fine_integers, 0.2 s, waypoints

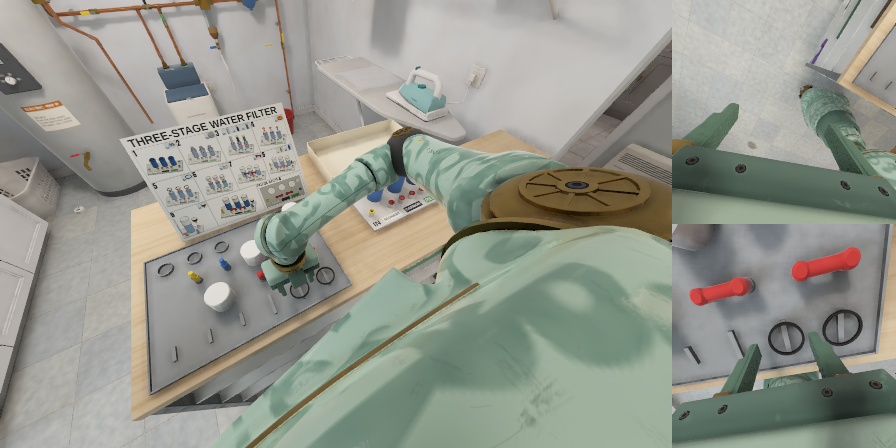R 326 -133 45, 0 2 -100, -24 -97 -2, 61. L 318 467 334, 0 0 -100, 0 -100 0, 110. Base. Head -43 52. Camera 99 -51 575, 44 -42 -79, -69 -73 0
32608,-13271,4458,-31008,3709,-8,6145,31772,46657,33379,31415,11,2,11000,0,0,0,-7565,9141

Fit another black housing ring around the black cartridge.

32471,-13417,2658,-31037,3796,35,6145,31765,46641,33379,31413,15,2,11000,0,42,5,-7410,9153
